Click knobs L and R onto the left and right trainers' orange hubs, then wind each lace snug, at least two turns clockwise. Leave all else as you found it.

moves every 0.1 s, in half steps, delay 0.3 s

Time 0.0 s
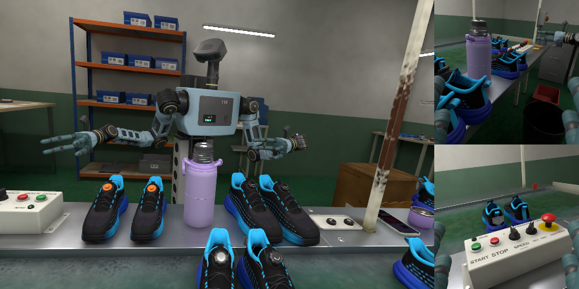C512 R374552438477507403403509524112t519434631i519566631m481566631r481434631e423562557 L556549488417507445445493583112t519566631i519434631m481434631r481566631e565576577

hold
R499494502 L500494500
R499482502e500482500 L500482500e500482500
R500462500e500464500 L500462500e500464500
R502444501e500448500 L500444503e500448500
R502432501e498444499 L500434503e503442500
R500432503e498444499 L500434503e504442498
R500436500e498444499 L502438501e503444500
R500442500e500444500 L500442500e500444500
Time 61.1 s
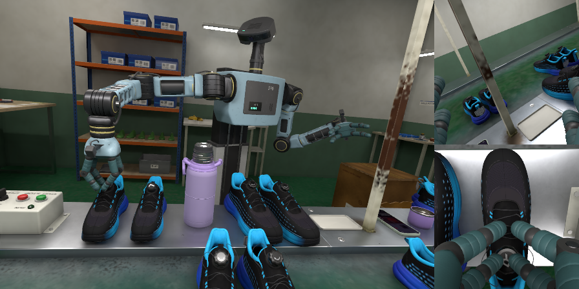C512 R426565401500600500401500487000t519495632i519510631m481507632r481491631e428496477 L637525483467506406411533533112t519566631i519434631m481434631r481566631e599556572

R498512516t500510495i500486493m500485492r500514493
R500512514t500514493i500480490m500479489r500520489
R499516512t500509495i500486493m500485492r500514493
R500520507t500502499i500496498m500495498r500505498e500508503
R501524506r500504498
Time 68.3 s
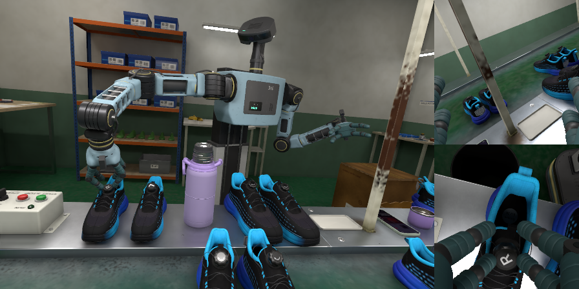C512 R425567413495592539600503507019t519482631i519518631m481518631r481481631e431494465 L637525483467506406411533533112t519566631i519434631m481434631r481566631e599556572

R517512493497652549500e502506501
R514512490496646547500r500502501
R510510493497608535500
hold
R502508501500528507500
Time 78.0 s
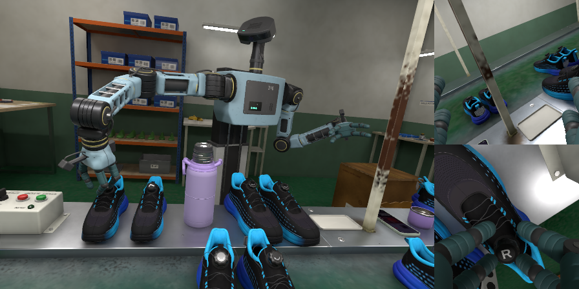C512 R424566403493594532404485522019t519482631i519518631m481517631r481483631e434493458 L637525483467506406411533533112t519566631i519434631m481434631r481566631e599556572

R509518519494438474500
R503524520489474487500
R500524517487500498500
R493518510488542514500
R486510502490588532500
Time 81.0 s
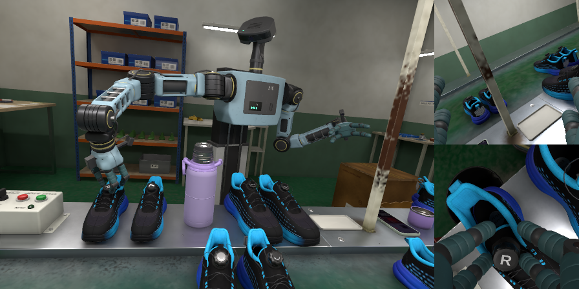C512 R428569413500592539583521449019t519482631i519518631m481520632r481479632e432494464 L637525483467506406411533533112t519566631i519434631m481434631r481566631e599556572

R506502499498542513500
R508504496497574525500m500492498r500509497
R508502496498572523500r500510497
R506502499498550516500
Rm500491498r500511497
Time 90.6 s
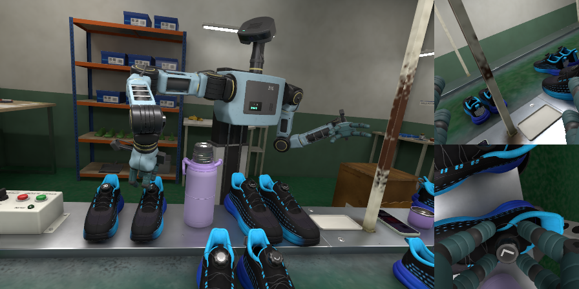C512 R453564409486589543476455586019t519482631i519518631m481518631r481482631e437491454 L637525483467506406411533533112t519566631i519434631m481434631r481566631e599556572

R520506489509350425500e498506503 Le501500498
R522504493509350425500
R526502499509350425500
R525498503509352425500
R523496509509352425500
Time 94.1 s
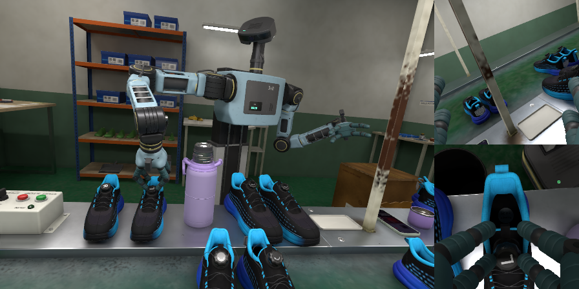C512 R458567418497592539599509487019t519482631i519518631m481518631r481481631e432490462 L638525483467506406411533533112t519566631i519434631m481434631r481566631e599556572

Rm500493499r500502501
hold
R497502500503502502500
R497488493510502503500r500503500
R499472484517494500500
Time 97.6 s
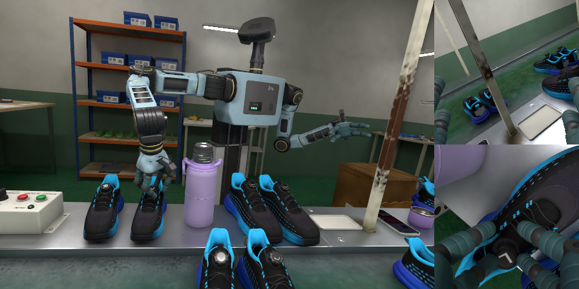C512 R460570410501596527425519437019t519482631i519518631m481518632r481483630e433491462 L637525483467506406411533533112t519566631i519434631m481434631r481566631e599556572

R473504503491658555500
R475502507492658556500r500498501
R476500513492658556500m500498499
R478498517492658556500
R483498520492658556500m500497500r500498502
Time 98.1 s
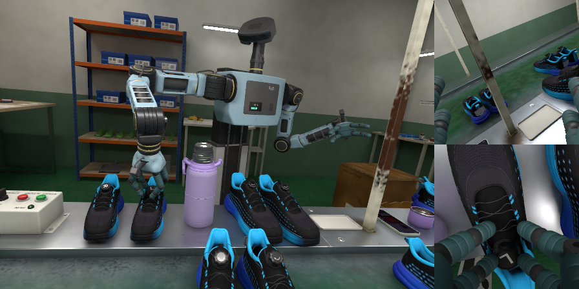C512 R455570409494596525407485533019t519482631i519518631m481519631r481483630e432491462 L637525483467506406411533533112t519566631i519434631m481434631r481566631e599556572

R488496524494658557500e501502498
R497494525494658557500m500496500r500500501e502502497
R501494526494658557500e501504498
R508494523492658556500r500502500e501500498
R512496521493658554500m500495499r500503499e501500498
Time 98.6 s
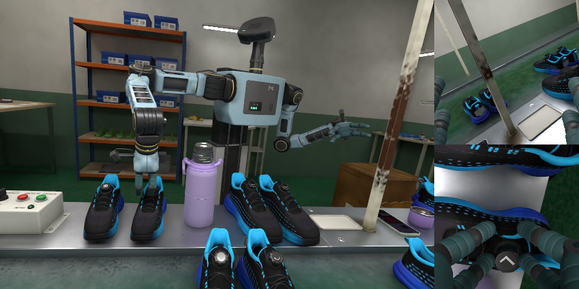C512 R452569413488594532491467594019t519482631i519518631m481519631r481480632e432490462 L637525483467506406411533533112t519566631i519434631m481434631r481566631e599557572

R517498517493658554500e502500497
R521500515495658555500m500494499r500503499e502502497
R523502509495658555500r500503499e502502497
R524502505495652553500m500493499e502500497
R516502502497612539500r500504498e501500498
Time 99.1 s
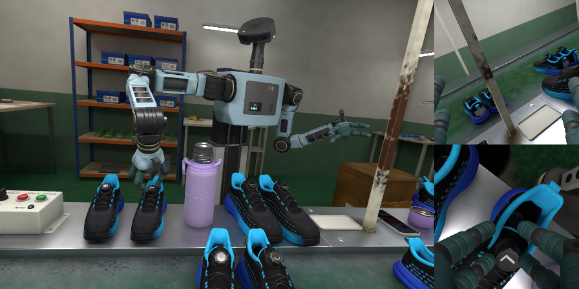C512 R454567417492592539585486551019t519482631i519518631m481520631r481481632e432490462 L637525483467506406411533533112t519566631i519434631m481434631r481566631e599557572

R509502501498568523500m500493499r500505498e501500498
Rm500493499e501500498
Rm500493498r500506498
Rm500492498
Rr500507498
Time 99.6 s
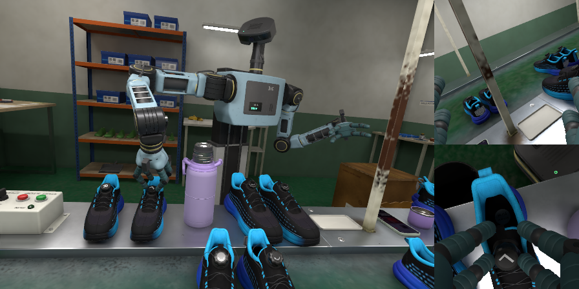C512 R458567418497592540598509485019t519482631i519518631m481519632r481480632e432490462 L637525483467506406411533533112t519566631i519434631m481434631r481566631e599557572

Rt500494500i500506500m500498498r500501498
R497500500t500491500i500509500m500503499r500496499
R497496500m500504499r500495499
R498492499502500501500m500505499r500495500
R501486498504500501500m500504499r500496500
R503482495506500502500m500504500r500497501
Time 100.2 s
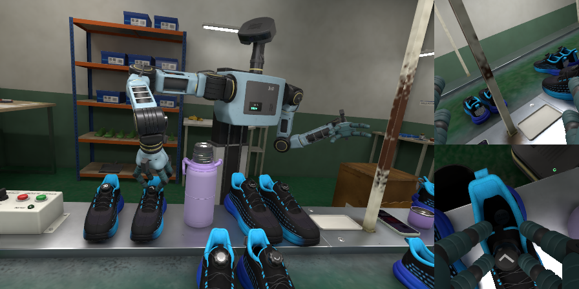C512 R457567418498592540598510484034t519475631i519525631m481521631r481478630e432490462 L637525483467506406411533533112t519566631i519434631m481434631r481566631e599557572

R503478492
R503468490504500501500
R500454486500500500500m500501501
R495428487494500501500
R484406491486500500500e483496534
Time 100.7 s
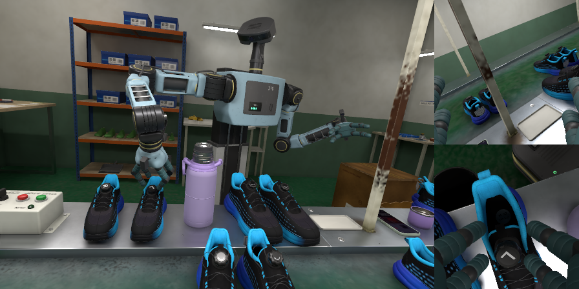C512 R457564416497590543598511484037t519473631i519527631m481526630r481473631e433490461 L637525483467506406411533533112t519566631i519434631m481434631r481566631e599557572

R471384499476500500500e473496559
R463374508468500497500e472496578
R462386512470500498500e475488573
R469412512474500499500e484482557
R480446508
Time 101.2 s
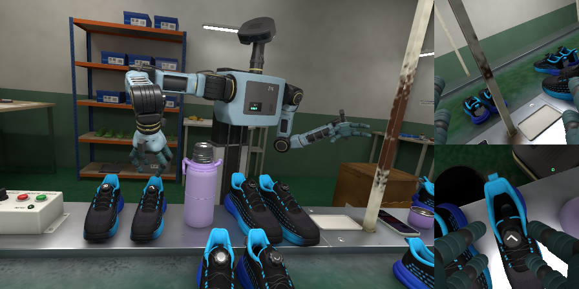C512 R454547414498594533598508483037t519473631i519527631m481527631r481473631e430489468 L637525483467506406411533533112t519566631i519434631m481434631r481566631e599556572

R489472505
hold
hold
hold
hold
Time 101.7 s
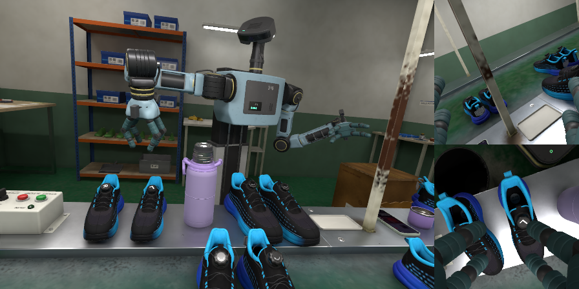C512 R450535415498598522598506482037t519473631i519527631m481527631r481473631e428487475 L637525483467506406411533533112t519566631i519434631m481434631r481566631e599556572

hold
hold
hold
hold
hold
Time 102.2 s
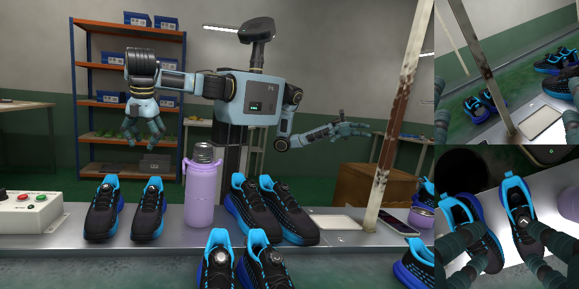C512 R450535415498597522598506482037t519473631i519527631m481527631r481473631e428487475 L637525483467506406411533533112t519566631i519434631m481434631r481566631e599556572

hold
hold
hold
hold
hold
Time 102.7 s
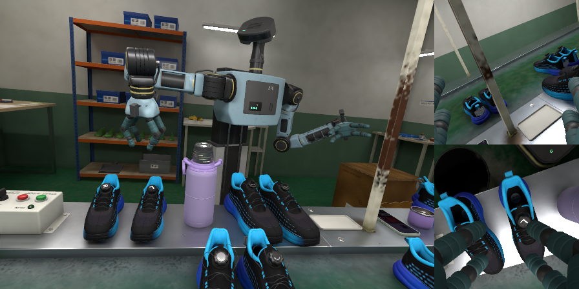C512 R450535415498597522598506482037t519473631i519527631m481527631r481473631e428487475 L637525483467506406411533533112t519566631i519434631m481434631r481566631e599556572

done
